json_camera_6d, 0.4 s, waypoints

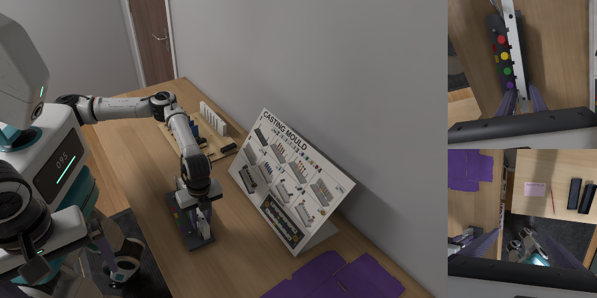R -269 242 492, 0 75 67, -85 35 -39, 128. L -73 238 894, -1 74 67, 89 -29 34, 33. Base. Camera 822, 0 -75 -67
{"right": {"position": [-0.269, 0.242, 0.492], "rotation": [0.524, 0.569, -0.634, -0.852, 0.346, -0.393], "gripper": 0.128}, "left": {"position": [-0.073, 0.238, 0.894], "rotation": [-0.447, -0.605, 0.659, 0.895, -0.293, 0.337], "gripper": 0.033}, "base": [0.000, 0.000, 0.000]}

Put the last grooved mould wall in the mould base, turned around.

{"right": {"position": [-0.270, 0.241, 0.492], "rotation": [0.524, 0.568, -0.635, -0.852, 0.345, -0.394], "gripper": 0.128}, "left": {"position": [-0.073, 0.232, 0.889], "rotation": [-0.447, -0.610, 0.655, 0.894, -0.293, 0.338], "gripper": 0.026}, "base": [0.000, 0.000, 0.000]}
